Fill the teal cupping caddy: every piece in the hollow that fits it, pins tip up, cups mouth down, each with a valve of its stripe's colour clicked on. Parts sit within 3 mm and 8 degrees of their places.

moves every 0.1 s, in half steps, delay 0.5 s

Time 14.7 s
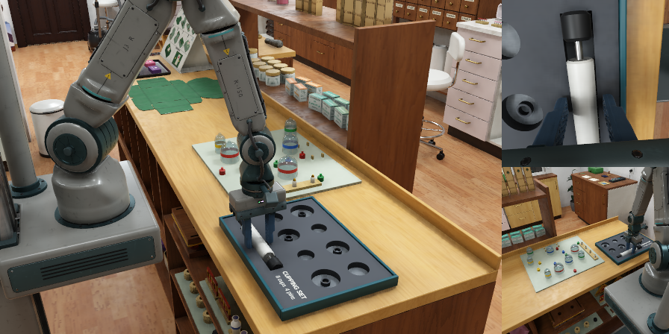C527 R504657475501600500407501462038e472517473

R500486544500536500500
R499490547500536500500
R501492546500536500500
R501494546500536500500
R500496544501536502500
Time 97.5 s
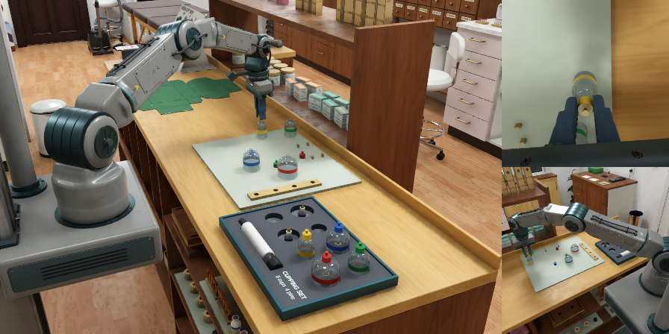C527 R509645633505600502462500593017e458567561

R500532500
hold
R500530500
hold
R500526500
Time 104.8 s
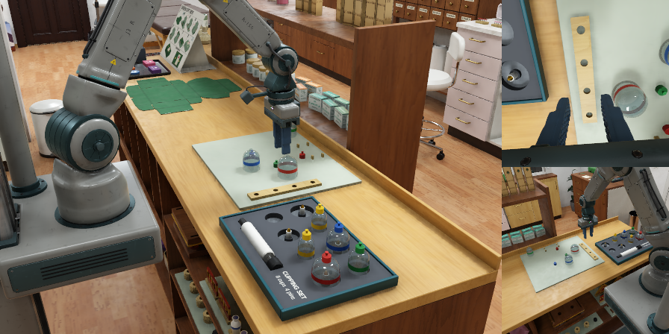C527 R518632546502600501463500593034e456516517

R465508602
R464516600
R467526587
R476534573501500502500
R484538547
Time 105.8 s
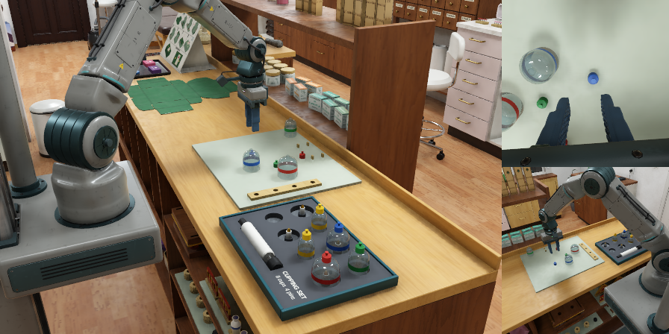C527 R501640595500600499462500593034e451532542

hold
R500532500
R500564500
R500574500
R499562498
R499546498
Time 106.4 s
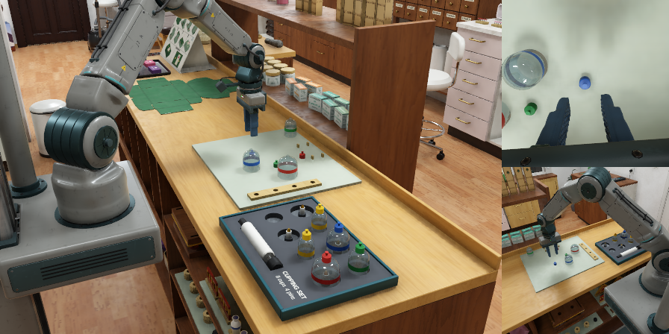C527 R501643596500600500462500593034e451533544

R500532500
R500516500
R500504500
hold
hold
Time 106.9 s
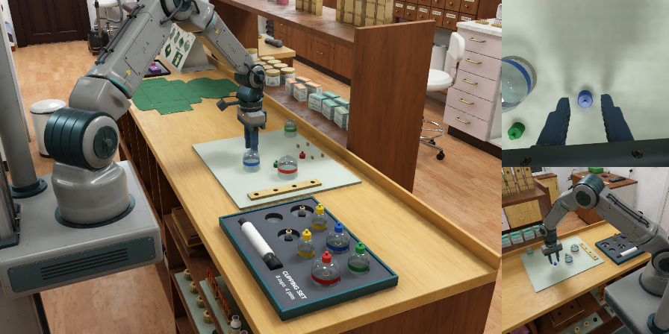C527 R500659596500600500462500593034e455541549

R500500500500500500466
hold
hold
hold
R499486498
R501464497
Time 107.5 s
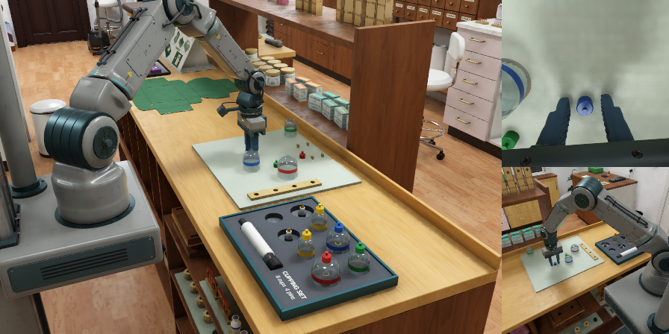C527 R500661596500600500462500593034e456543549

R501440493
R500424485e475456474
R498424468e473448466
R497436446e482444456
R497460431
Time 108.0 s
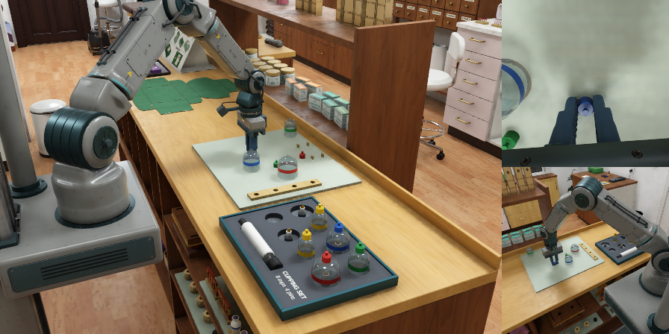C527 R500659596500600500462500593017e455540548

R497486427
R498504437
R500516456
R499516474
R499508489
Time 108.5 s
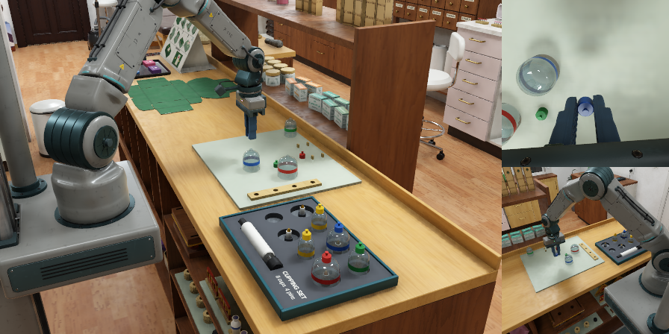C527 R500641587500600500462500593017e450527538

hold
hold
hold
R500508500
R500516500
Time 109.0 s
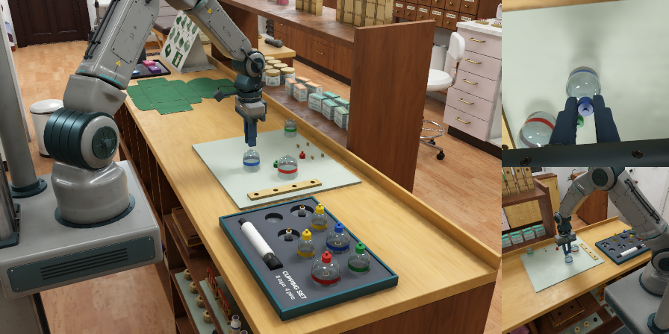C527 R500643575500600500462500593017e451524534

R500518500
R500518500
R500520500
R500520500
R500522500
R500524500
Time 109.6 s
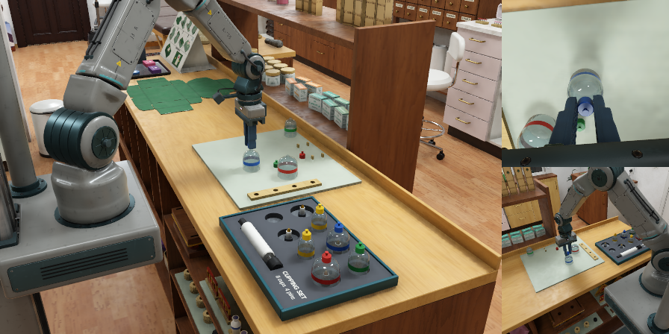C527 R500645575500600500462500593017e452525535

R500524500
hold
hold
R500496500
R499466498
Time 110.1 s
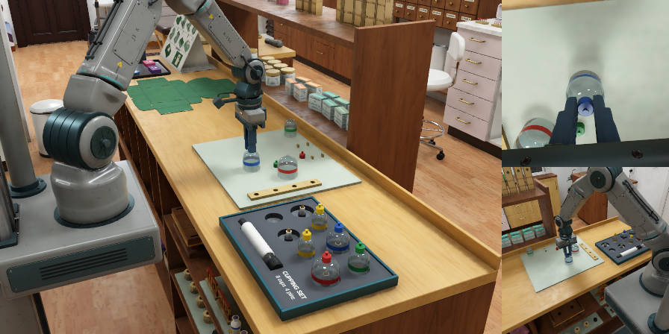C527 R500647575500600500462500593017e453526535

R503432492
R503418477
R512442444
R522470413
R525488396
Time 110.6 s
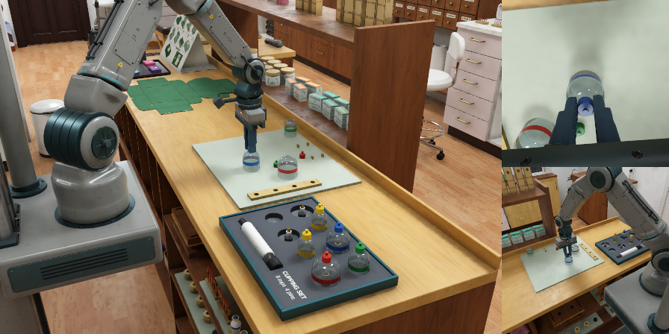C527 R500645575500600500462500593017e451524534

R523494393
R522498393
R524498394
R524500394
R524500394
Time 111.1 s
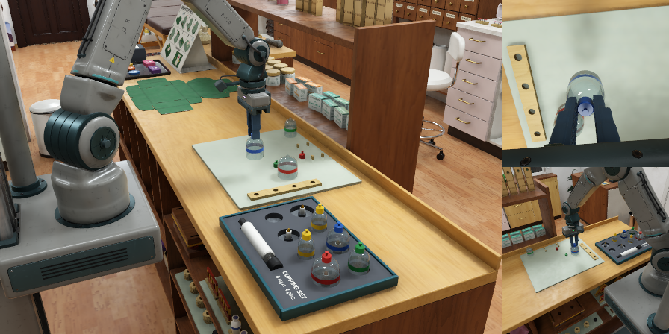C527 R504632558500600500462499593017e449515521

R524500394
R524500394e507494468
R522500395
R522502395
R523508393
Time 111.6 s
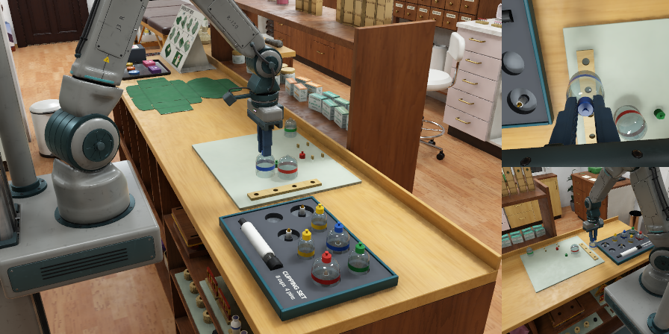C527 R510631529500600501462499593017e452510508

R523514397
R520522409
R517530426
R510536454
R504536480
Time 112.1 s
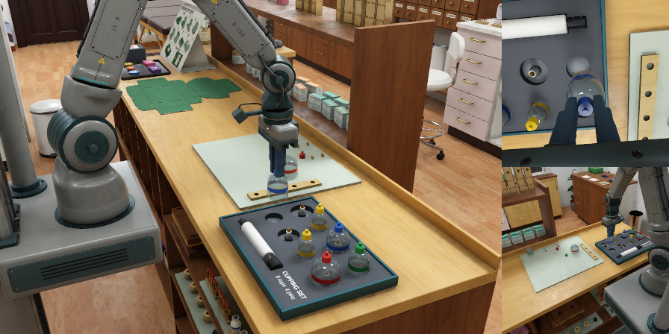C527 R517632501500600501462499593017e456510498

R500524496
hold
R500500500499502498500
hold
hold
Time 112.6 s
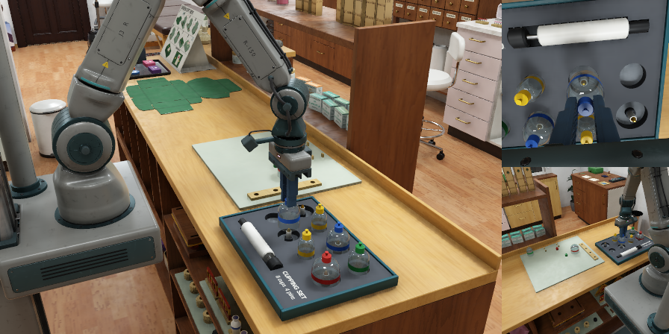C527 R520640484499600501462499593017e465514493

hold
R498506501
R498512501
R498516501
R500516500
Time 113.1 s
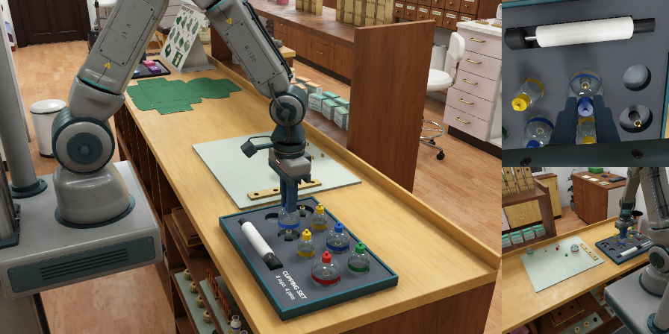C527 R520641484500600500463500593017e466514493

R500520500
R500522500
R500514500
hold
hold
R500500500500498500517
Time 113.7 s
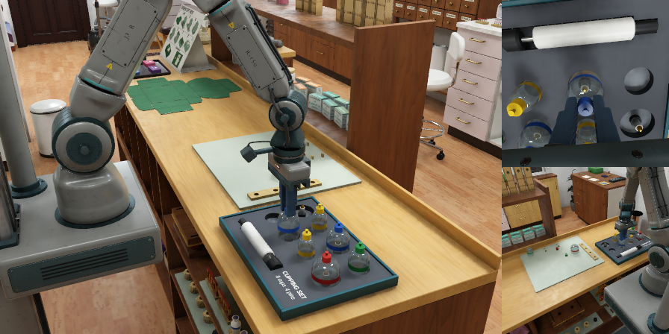C527 R520645484500600500463500593017e469516494

hold
hold
hold
R500486500
R500460500
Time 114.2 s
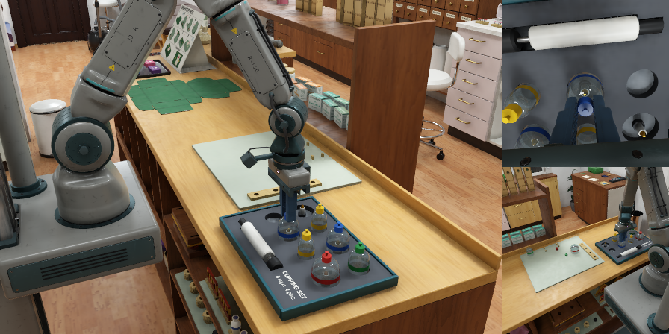C527 R520647484500600500463500593018e470517494

R502442514500502500500
R507440543
R513452571
R516470592500502500500
R518484602500504500500
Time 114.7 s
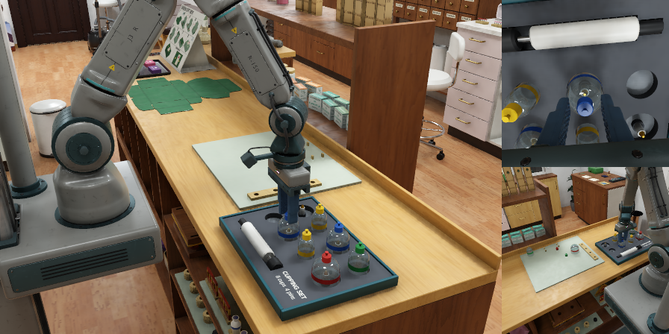C527 R520645484500600500462500593034e467515493

R520492605
R520496605501502502500
R518498606500504500500
R518500606
R518500606502502499500e508526556
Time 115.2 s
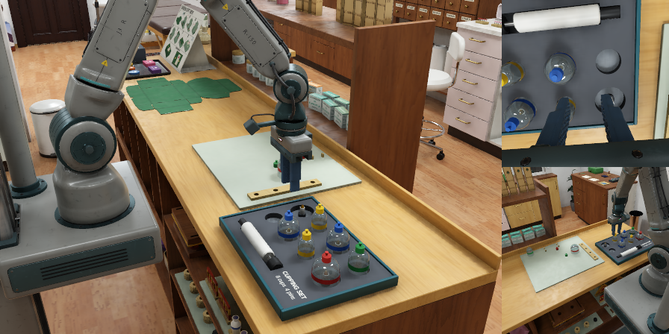C527 R522633498500600500464500593034e460512498

R520500605502502499500
R520500605502504499500
R518500606
R517500604500502500500
R519502604500502500500
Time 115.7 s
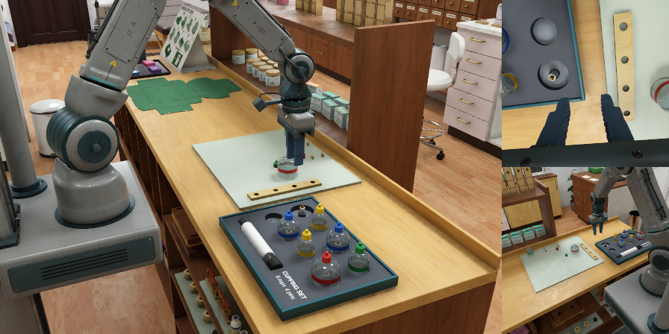C527 R528632530500600499467501594034e462518514

R520504605502504499500
R520508605
R517512604500502500500
R515520596500502500500
R514530584502502499500
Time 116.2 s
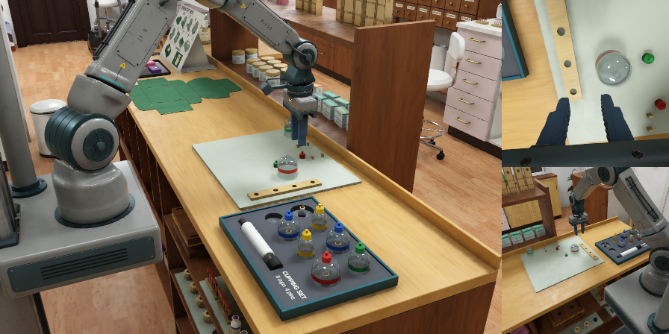C527 R533632558500600499469501595034e465528528

R511536559502502499500
R507538534
R503530516
R500514504
R500502500
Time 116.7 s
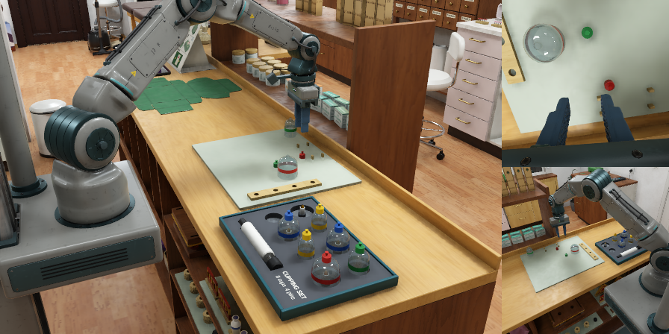C527 R537636586500600499472501596034e471545541

hold
hold
R502532499
R499564498
R500574500
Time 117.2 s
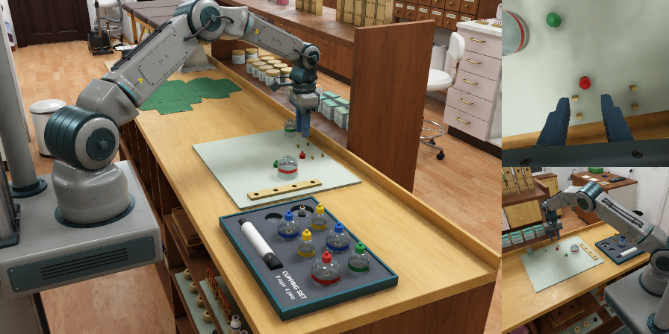C527 R539643592500600500473500596034e472551544

R500564500
R499548498
R501532497
R502516499
R500504500
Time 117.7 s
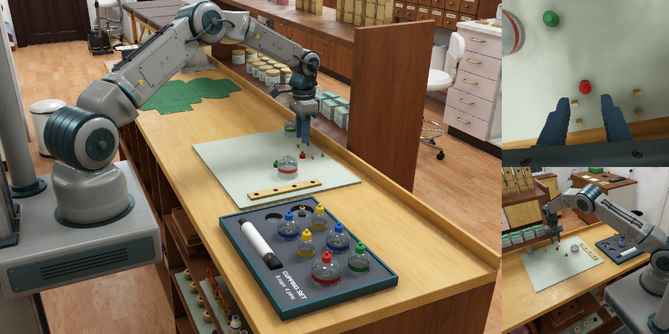C527 R539649592500600500472500596034e474554545

hold
hold
R500500500500500500466
hold
hold
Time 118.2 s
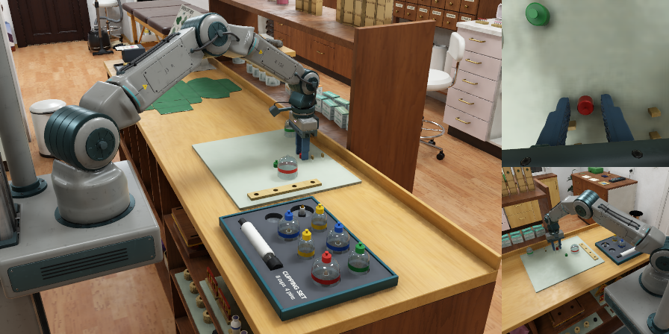C527 R539661592500600500472500596034e476561547

hold
R499496498
R499476498
R498452496
R494434487e482456489
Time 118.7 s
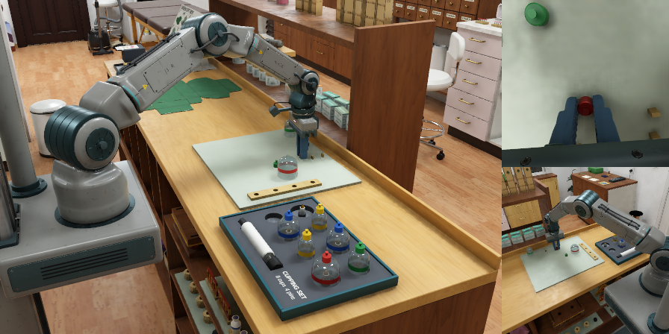C527 R539661592500600500472500596017e476561547

R490426474500498500500e475444485
R480432456500496500500e472430473
R473444440498494501500e473424464
R466468425499492503500e474428461
R463488420500490500500e475438461
R465500424500492500500
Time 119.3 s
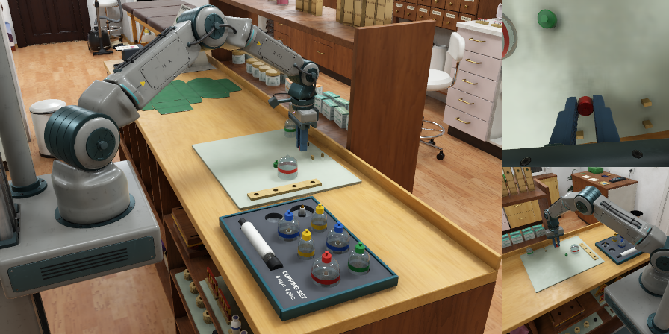C527 R538650590500600500472500596017e472551544

R470504435498494501500
R479512450498496501500
R485516467498496501500
R493510484
hold
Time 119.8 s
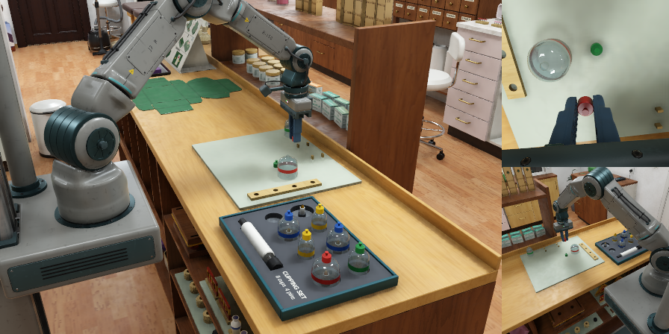C527 R529640572500600501465500594017e465533534

hold
hold
R500508500
R500516500
R500518500
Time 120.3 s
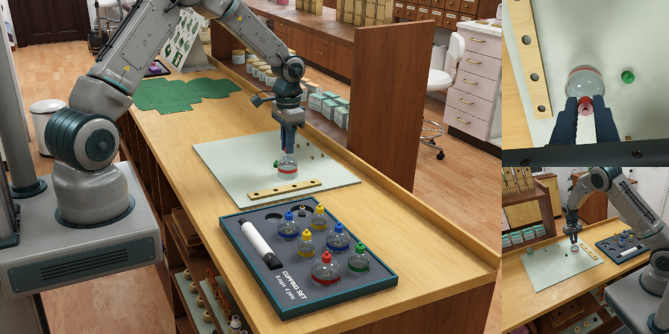C527 R525643563500600500462500593017e464530531

R500518500
R500520500
R500520500
R500522500
R500526500
